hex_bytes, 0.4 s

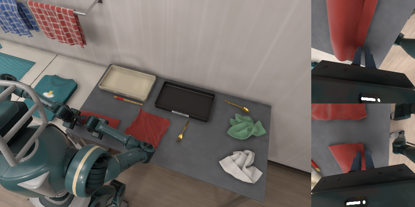R -324 1103 534, 9 98 20, -33 22 -92, 12. L -498 1103 598, 7 98 20, -32 21 -92, 12. Base. Camera 1122, -2 83 56, 100 3 0

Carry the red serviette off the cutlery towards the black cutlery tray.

7FB8C77B0800800800E2F8038CB7A7800800800E33800800800
